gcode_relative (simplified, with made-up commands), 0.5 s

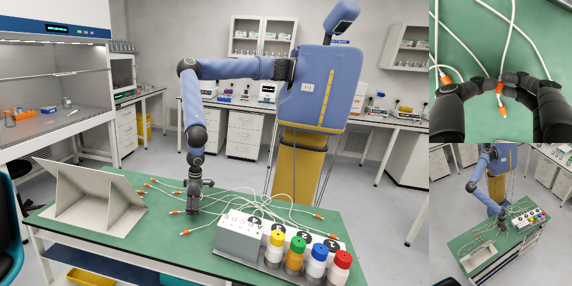R 785 -427 26, 0 1 -100, 95 30 1, 6, tips 0 -16 159, 15 10 160, -15 13 161. Base. Camera 1560 -61 718, -86 -32 -38, -37 92 6

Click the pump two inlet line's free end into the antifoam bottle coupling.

G91 G1 X0.5 Y0.3 Z20.7 A0.0 B0.0 C0.0 S0.0
